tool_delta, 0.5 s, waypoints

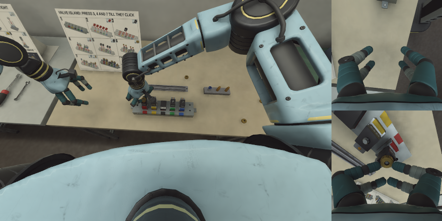R -123 480 277, -11 99 11, -68 1 -73, 19, tips 19 -18 108, 19 17 108, -19 8 108, -19 -9 108. L -349 405 245, 22 98 2, 7 0 -100, 58, tips 19 37 131, 19 -37 131, -19 -36 131, -19 37 131. Base. Camera 571, 0 92 40, 100 0 0

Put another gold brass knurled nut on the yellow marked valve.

R499500495500500500509t500496501i500506501m500514501r500486501 L500500500500500500501t500500500i500500500m500500500r500500500 B500500500
